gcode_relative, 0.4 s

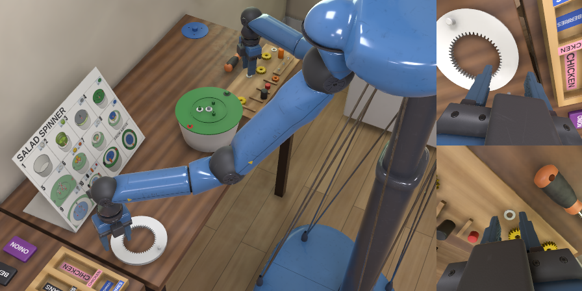R 521 -332 47, 0 0 -100, 78 -62 0, 33. L 509 521 57, 1 0 -100, 51 86 0, 56. Base. Camera -179 1187 1458, 32 -59 -74, -88 -48 0

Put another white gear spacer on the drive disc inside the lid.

T1 G91 G1 X0.8 Y-0.1 Z-22.6
